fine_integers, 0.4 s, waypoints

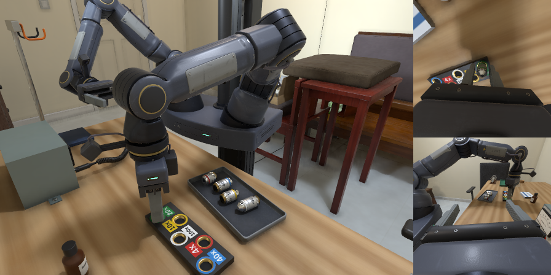R 445 -45 150, -4 100 -7, 100 4 7, 110. L 620 266 37, 0 0 -100, -62 -79 0, 32. Camera 861 565 370, -72 -53 -45, -59 81 -1
44470,-4474,14984,-11945,-13304,-11960,11000,61999,26559,3691,-29689,10262,-17,3176

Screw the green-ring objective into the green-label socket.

44487,-4458,14972,-11937,-13310,-11964,11000,62010,26545,3683,-29695,10262,2,1876
